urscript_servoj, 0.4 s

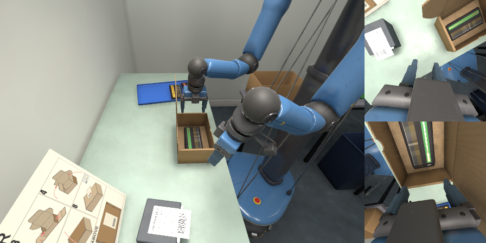R joints -19 12 95 -7 -111 -60, 479 -107 122, -3 -14 -99, 97 -23 0, 88. L joints 10 13 108 16 -111 -57, 526 234 204, 19 -22 -96, -81 -59 -2, 39. Torso joints 757. Base. Camera 732 532 635, -23 -72 -65, -96 28 2
servoj([-0.3304, 0.2171, 1.6548, -0.1293, -1.9412, -1.0487]) # right
rq_move(16) # right
servoj([0.1665, 0.2270, 1.8865, 0.2739, -1.9442, -0.9907]) # left
rq_move(148) # left
set_torso([0.757])
set_base([0.000, 0.000, 0.0000])

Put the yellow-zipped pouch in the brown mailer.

servoj([-0.0543, 0.0908, 1.7928, -0.1127, -1.9109, -1.3358]) # right
servoj([0.1663, 0.2277, 1.8851, 0.2732, -1.9435, -0.9910]) # left
set_base([0.000, 0.000, 0.0001])
